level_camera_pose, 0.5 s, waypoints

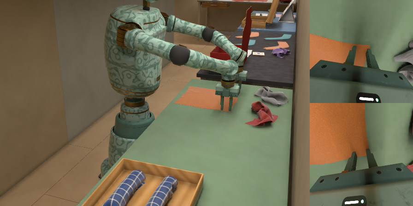R 361 698 1648, 0 100 0, 94 0 -34, 29. L 462 698 1899, 0 100 0, 93 0 -37, 30. Base. Camera 1512, 0 38 93, 100 0 0
R590675662500600500594500466029 L615675725500600500593500463030 B500500500

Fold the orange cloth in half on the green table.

R589675662500600500594500466020 L615675725500600500593500463020
